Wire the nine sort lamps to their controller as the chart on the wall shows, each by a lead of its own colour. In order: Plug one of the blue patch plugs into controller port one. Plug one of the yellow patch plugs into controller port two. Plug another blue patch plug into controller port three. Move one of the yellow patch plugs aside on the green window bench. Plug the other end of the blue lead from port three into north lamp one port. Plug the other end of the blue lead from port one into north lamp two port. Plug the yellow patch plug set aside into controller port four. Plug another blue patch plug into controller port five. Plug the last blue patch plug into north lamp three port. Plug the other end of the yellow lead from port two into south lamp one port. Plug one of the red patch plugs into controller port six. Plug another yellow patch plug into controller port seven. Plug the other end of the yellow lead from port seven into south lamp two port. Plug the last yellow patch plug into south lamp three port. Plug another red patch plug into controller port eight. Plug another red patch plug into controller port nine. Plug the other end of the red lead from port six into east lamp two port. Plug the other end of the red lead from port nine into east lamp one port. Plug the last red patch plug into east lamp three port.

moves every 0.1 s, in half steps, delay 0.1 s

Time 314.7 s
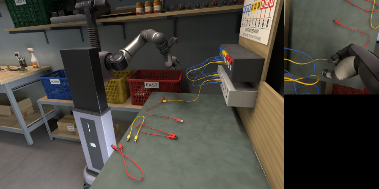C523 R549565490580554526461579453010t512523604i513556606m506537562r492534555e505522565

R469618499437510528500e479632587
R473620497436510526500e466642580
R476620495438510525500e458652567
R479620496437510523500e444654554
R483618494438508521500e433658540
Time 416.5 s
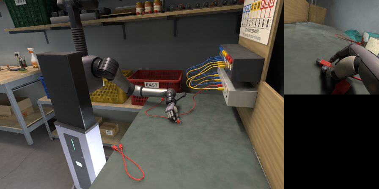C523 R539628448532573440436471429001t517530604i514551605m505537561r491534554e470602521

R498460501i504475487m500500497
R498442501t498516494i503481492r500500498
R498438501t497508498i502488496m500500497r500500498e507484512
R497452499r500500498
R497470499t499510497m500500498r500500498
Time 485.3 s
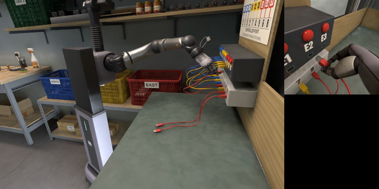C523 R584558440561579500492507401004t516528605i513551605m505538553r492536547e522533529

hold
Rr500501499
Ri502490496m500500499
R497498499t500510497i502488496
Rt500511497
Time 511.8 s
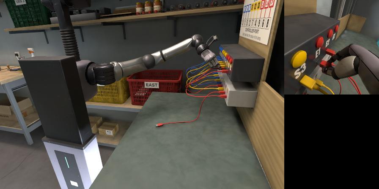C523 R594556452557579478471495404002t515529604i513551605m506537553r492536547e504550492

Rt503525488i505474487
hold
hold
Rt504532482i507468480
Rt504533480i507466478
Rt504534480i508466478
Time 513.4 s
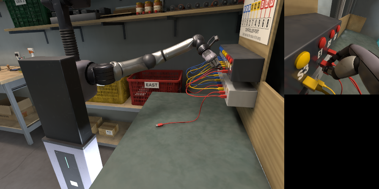C523 R595556452557579478471495404001t514530604i513551605m506537553r492536547e505549491

R505502497
R508502498
R511502496
R516502495
R519504493
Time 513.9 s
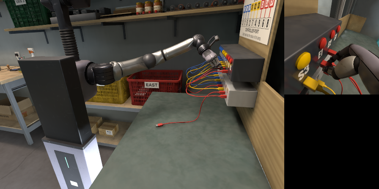C523 R595556452557579478471495404001t513530604i513551605m506537553r492536547e506549490

R524506493
R526506494
R526508494t509533480
hold
Rt507533480
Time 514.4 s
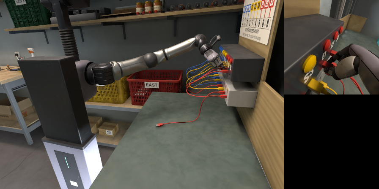C523 R597556451557579478471495405001t511531603i513552605m506537553r492536547e508547486

hold
hold
R513506495t504518493i504480492
R510506497t501500500i500499500
R505504497t501498500i500501500
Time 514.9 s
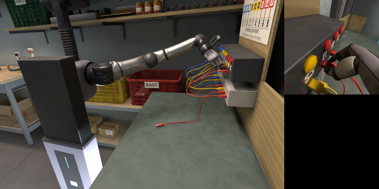C523 R598556451557579478471495405002t509531603i514553605m506537553r492536547e508547486

R500502500t502497500i499502500
R488496503500500500500t501497500i499503500e495510512
R481488507i500503500
R467480510
R454474513t501497501i500499500m500499504r500499503
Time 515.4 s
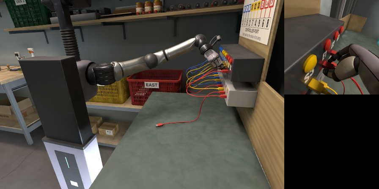C523 R596555452557579478471495405008t510527603i513556605m506537553r492536547e506549489

R432468522t502497501i500499500m500500505r500499504
R410466528t502497501m500500505r500499504e446520569
R389468533m499500504r500499505
R377472536500500500500m499501503r500499504
R372480539499496503500m500500502r500499504
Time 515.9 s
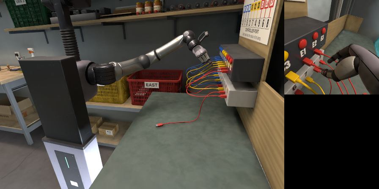C523 R578549458558579479471495404010t512523604i513555605m505537559r492534553e493553504

R372484539498490508500m500500502e404526566
R380488536498480515500m500500502e413516554
R393490531495472524500e419504543
R412494520498462532500m500500502
R429498510496454537500
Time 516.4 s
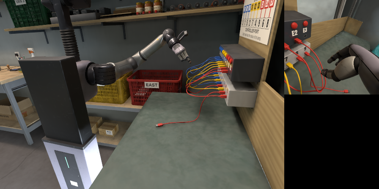C523 R554547465551585486487491401010t512523604i513555605m505537561r492534555e474555516

R445508493500448539500e456466517
R457520482502446538500e468460509
R466528469506446538500e483452503
R470536465508444537500
R472538461511444535500
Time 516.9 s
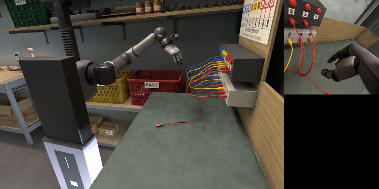C523 R544552462528596504528495404010t512523604i513555605m505537562r492534555e468546518

R473538458515444533500
R473538458517444529500
R473538458519444528500e524422470
R474540460520444523500e530424461
R475540461522444522500e539424452
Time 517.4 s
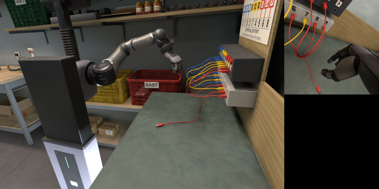C523 R538560454501598522563516424010t512523604i513555605m505537562r492534555e471529513

R477542465525442518500e541420443
R479544468525440515500e547424435
R481548472528440511500e549430427
R484548477528440509500e553438420
R486550480528440504500e552446416
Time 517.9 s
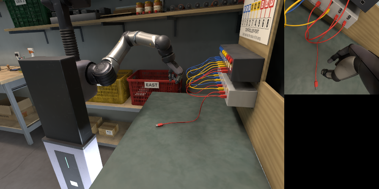C523 R534570448478591536585536462010t512523604i513555605m505537562r492534555e480514499

R486550485527438503500e553456413
R487550487528438500500e554466410
R488550488527438498500e554478407
R488548488527440495500e553486408
R488548488526440494500e549496410
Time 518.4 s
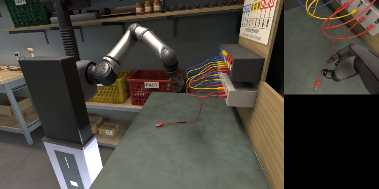C523 R531581445460583539591539510010t512523604i513555605m505537562r492534555e492507481

R488546491527440491500e547504414
R488546491526438489500e544512418
R489544493524438486500e541518424
R489542493524438486500
R489542493521440485500
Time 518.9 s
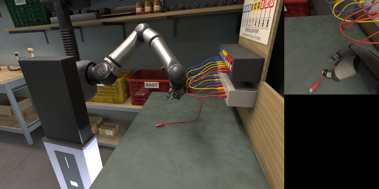C523 R528590443450580534579526556010t512523604i513555605m505537562r492534555e501509464

R489542493520440483500
R489540493520438483500
R489540493519438482500
R489538493519438482500
R487538494518440480500e522534471
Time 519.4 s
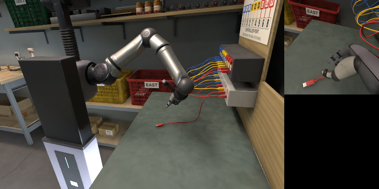C523 R526599440447582522547507588010t512523604i513555605m505537562r492534555e507515452

R487538494516440479500
R487538494515438477500
R487536494513438478500
R487536494513440478500
R488532495511444479500
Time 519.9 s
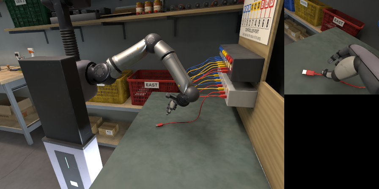C523 R524608438453588509504492600010t512523604i513555605m505537562r492534555e510520448

R489528497509450481500
R492522498507462484500
R494514497504474491500
R496508498501486495500
R497502499
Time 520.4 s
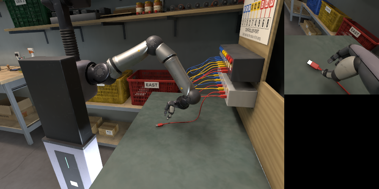C523 R523613437461592502477488597010t512523604i513555605m505537562r492534555e511522447

hold
hold
hold
R496504505499500505500t500496500i500504500
R493514509498500513500
R490528515495498524500
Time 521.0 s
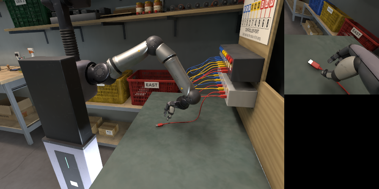C523 R522613437460592501476488596012t512522605i513557605m505537562r492534555e511522447

R488540519493496532500
R483550522491494536500
R480552521491496536500
R480548517493496527500
R480542509497498518500
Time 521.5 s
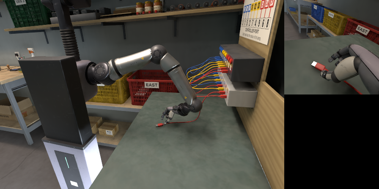C523 R519623441438578495476488596016t512520604i513559605m505537562r492534555e515535444

R484530505
R487520501499500503500
hold
hold
hold
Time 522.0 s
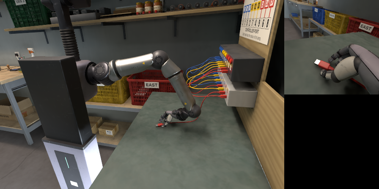C523 R516627442435576494476488596015t514520604i513559605m505537562r492534555e516538442

R496504500t499503500i500496500
Rt498507500i500491500
R496504500t499507499i501493499m500500499r500500499
Rt499516496i502484495m500500497r500500498
R499500503t500525490i504477489r500500497
R499492503t500525489i504477489m500500497
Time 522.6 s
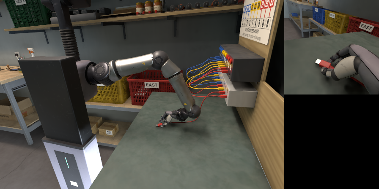C523 R516628441435576494476488596004t516528604i514551604m505537561r492534554e516539442

R499472503m500500497r500500498
R498450501t500516494i503484494r500500498
R498438501t499508498i501491497m500500497r500500498
R498442501r500500498
R498462501m500500498r500500498
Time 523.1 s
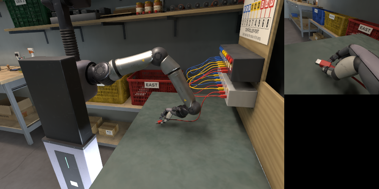C523 R516620442436576494476488596003t514528604i514551605m505537557r492534551e514532446

R498480501t501511497i502489497m500500498r500500498
hold
Rm500500498r500501498
hold
hold
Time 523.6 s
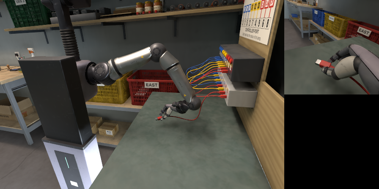C523 R516617442435576494476487596003t514528604i513551605m506537554r492535548e514530446

R505492501498502501500
R511482503498506504500m500501499r500501499
R520470502497514506500
R525462504495524512500
R529460502492538518500
R531460501488546523500
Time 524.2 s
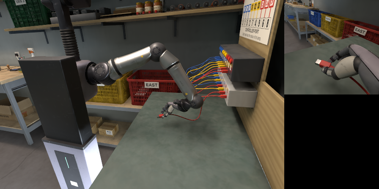C523 R520612442431573498486489598004t514528604i513551605m506538553r492536547e514530446

R528464500486552527500
R526466501483556526500
R522470501481556527500
R521470499480556526500e498494508
R519470500478556525500e498490515
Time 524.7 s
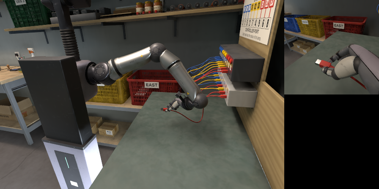C523 R525604443422560520525501597004t514528604i513551605m506538553r492536547e513530445

R519468500475556524500
R517466501474556522500
R513466499473556521500
R511464498470554520500t502511496
R507462496469554518500
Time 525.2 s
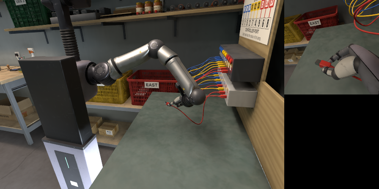C523 R530597443425552541560525576004t514528604i513551605m506538553r492536547e512524451

R505458497468554517500
R504456495467554515500
R502456496466554513500
R502456496465554511500e472472570
R501454497466554509500
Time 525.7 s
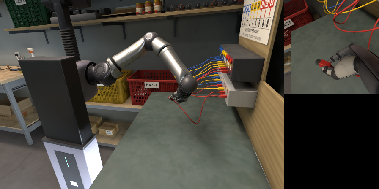C523 R531589443439556556579547539003t516529604i513551605m506538553r492536547e506516462

R502452499464554505500
R502452499464554503500
R502450499465554500500
R501450497466554497500e457500584
R502450499465554493500e454510588
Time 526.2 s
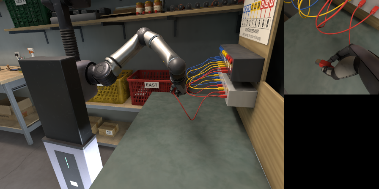C523 R533580442460570560584554492003t516529604i513552605m506538553r492536547e498512480

R502452499466554490500e453518589
R500452500469554486500e450524585
R500450500470554485500
R500450500473556481500
R500452500476556479500
